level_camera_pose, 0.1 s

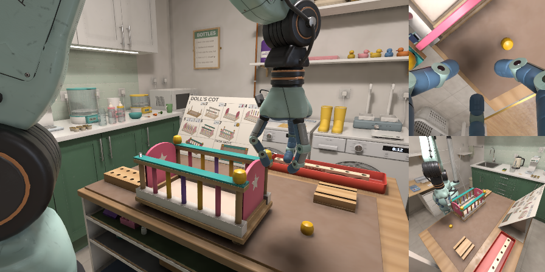R 156 167 453, 1 100 1, 98 -1 -18, 44, tips 0 -30 146, 26 15 147, -26 15 147. Base. Camera 354, 0 24 97, 100 1 0
R539542363501600501598499482044t500500500i500500500m500500500 B500500500

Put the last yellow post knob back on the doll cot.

R543545364501600501596499529044
